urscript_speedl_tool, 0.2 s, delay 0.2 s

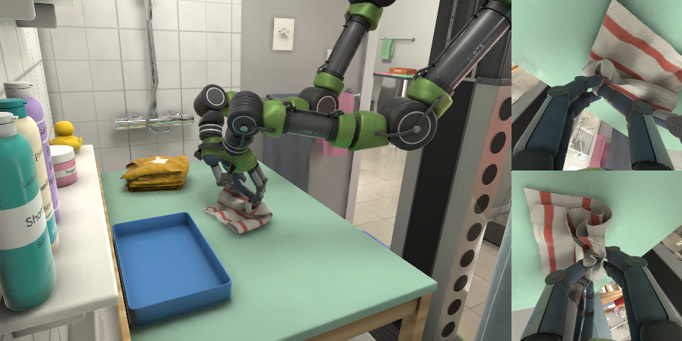R -42 371 892, 48 88 -1, 48 -25 84, 0, tips 0 -6 145, 12 5 147, -12 4 147. L 10 367 822, 39 90 18, -83 26 49, 0, tips 0 9 144, 12 -3 146, -12 2 145. Base. Camera 1238, 1 34 94, 100 -3 0

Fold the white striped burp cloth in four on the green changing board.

speedl(in_tool([-0.024, 0.064, 0.006, 0.16, 0.07, -0.05]), a=5) # right
rq_move(255) # right
set_thumb([0.000, 0.000, 0.000]) # right
set_index([0.000, 0.000, 0.000]) # right
set_middle([0.000, 0.000, 0.000]) # right
speedl(in_tool([-0.058, -0.028, -0.002, -0.12, 0.16, 0.00]), a=5) # left
rq_move(255) # left
set_thumb([0.000, 0.000, 0.000]) # left
set_index([0.000, 0.000, 0.000]) # left
set_middle([0.000, 0.000, 0.000]) # left
set_base([0.000, 0.000, 0.00])
